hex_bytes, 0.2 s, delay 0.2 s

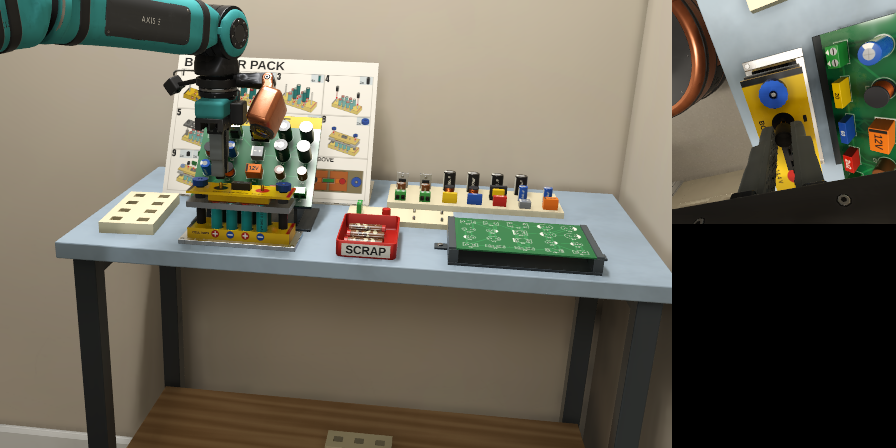R -186 336 1290, 1 100 0, 14 0 99, 15. Camera 1312, 1 32 95, 100 -3 0

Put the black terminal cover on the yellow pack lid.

7F37F5879800800800FFF
